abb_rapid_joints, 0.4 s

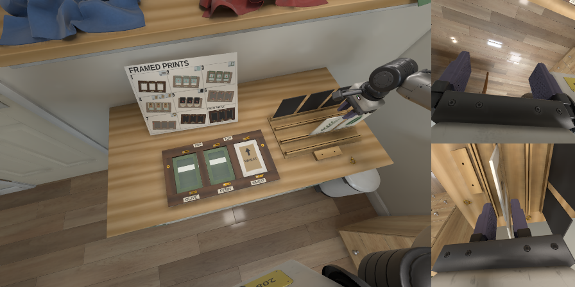R joints 76 90 -88 98 89 -78 104, 388 -598 1006, 0 0 -100, 99 -11 0, 26. L joints 35 131 -11 139 134 -84 29, 220 380 1282, 0 0 -100, 0 -100 0, 94. Torso joints 475. Base. Head -20 66. Camera 216 -20 1521, 38 -14 -91, -34 -94 0
T_ROB_R: MoveAbsJ [76.2,90.4,-88.2,97.7,88.7,-78.0,103.9], vmax, fine, tool0;
T_ROB_R: g_MoveTo 26.1;
T_ROB_L: MoveAbsJ [35.4,131.4,-11.0,139.1,134.4,-83.6,29.2], vmax, fine, tool0;
T_ROB_L: g_MoveTo 94.0;
Set_torso [475.2];
Set_base [0.0,0.0,0.0];
Set_head [-19.9,66.0];

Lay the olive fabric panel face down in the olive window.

T_ROB_R: MoveAbsJ [75.7,90.9,-88.0,95.4,89.2,-77.6,101.1], vmax, fine, tool0;
T_ROB_L: MoveAbsJ [35.4,131.4,-10.9,139.1,134.4,-83.7,29.2], vmax, fine, tool0;
